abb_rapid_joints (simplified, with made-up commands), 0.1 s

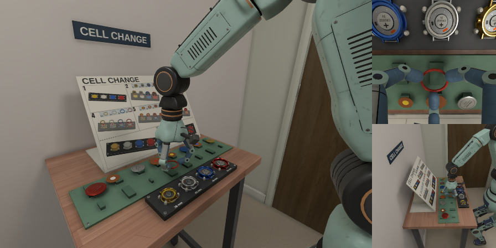R joints -14 6 115 -4 48 -43, 381 99 893, 1 0 -100, 51 86 1, 39, tips 0 -27 132, 24 14 132, -24 14 132. Torso joints 155. Base. Camera 27 396 1179, 67 -67 -31, -70 -71 3
MoveAbsJ [-14.4,6.0,115.0,-3.7,47.6,-43.0], v10, fine, tool0;
g_MoveTo 38.6;
Set_thumb [0.0,-26.9,132.2];
Set_index [23.9,13.8,132.1];
Set_middle [-23.8,13.6,132.3];
Set_torso [154.6];
Set_base [0.0,0.0,0.0];

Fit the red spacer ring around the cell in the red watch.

MoveAbsJ [-11.1,1.5,118.4,-2.7,48.5,-47.0], v200, fine, tool0;
g_MoveTo 35.0;
Set_thumb [0.0,-26.4,131.5];
Set_index [21.7,12.2,131.3];
Set_middle [-22.5,13.0,131.5];
Set_base [-0.2,-0.1,0.0];
